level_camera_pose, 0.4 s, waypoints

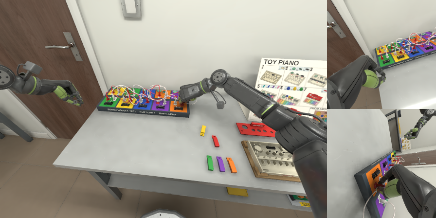R 103 411 512, -15 84 53, -97 -1 -25, 0, tips 12 37 124, 16 56 126, 6 45 63, -10 43 56, -22 42 51. L -351 324 399, 39 92 0, -3 1 -100, 0, tips 15 -42 123, 17 -53 126, 7 -44 68, -10 -41 60, -22 -40 55. Base. Head 6 42. Camera 467, 0 67 74, 100 0 0
R526603378485584553403499475000t500500500i500500500m500500500r500500500l500500500 L412581350539592500497501400000t500500500i500500500m500500500r500500500l500500500 B500500500 E500500

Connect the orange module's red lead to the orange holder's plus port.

R527606378478584549408500460000t507533484i507465481r500499500 Lt501496499i501504499m500499499l500499499
